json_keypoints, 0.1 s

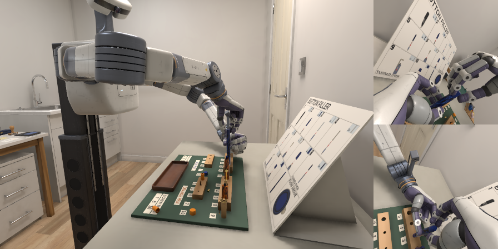R 542 -48 952, 0 1 -100, 72 69 0, 18, tips 15 30 125, 24 64 125, 7 64 125, -9 41 66, -21 39 59. L 546 -42 898, -39 -92 0, -92 39 1, 9, tips 15 -35 124, 24 -58 125, 6 -59 125, -10 -43 56, -22 -42 51. Base. Camera 570 -825 1121, -22 96 -18, 97 22 -3
{"right": {"points": [542.4, -48.9, 1071.7, 528.3, -61.6, 951.6, 556.1, -34.9, 951.7], "thumb": [15.1, 30.0, 124.5], "index": [23.8, 63.5, 125.0], "middle": [6.5, 63.5, 125.3], "ring": [-9.5, 40.5, 65.8], "little": [-21.4, 38.9, 59.2]}, "left": {"points": [592.5, 68.5, 898.1, 532.5, -36.4, 898.3, 558.9, -47.6, 898.0], "thumb": [14.7, -34.9, 124.0], "index": [23.6, -58.4, 124.8], "middle": [5.7, -58.8, 124.9], "ring": [-10.2, -43.1, 55.7], "little": [-22.1, -41.6, 50.7]}, "base": [0.0, 0.0, 0.000]}

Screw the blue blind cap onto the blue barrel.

{"right": {"points": [543.1, -48.7, 1071.7, 529.0, -61.3, 951.6, 556.5, -34.1, 951.8], "thumb": [15.1, 29.3, 124.5], "index": [23.8, 63.6, 125.0], "middle": [5.9, 63.1, 125.4], "ring": [-9.5, 41.2, 65.2], "little": [-20.7, 39.5, 59.4]}, "left": {"points": [592.6, 68.8, 897.4, 536.5, -37.7, 897.7, 554.9, -45.6, 897.5], "thumb": [16.2, -55.3, 116.1], "index": [22.7, -48.9, 121.4], "middle": [5.1, -49.8, 121.1], "ring": [-10.2, -42.8, 55.8], "little": [-21.8, -41.6, 51.0]}, "base": [0.0, -0.2, 0.000]}
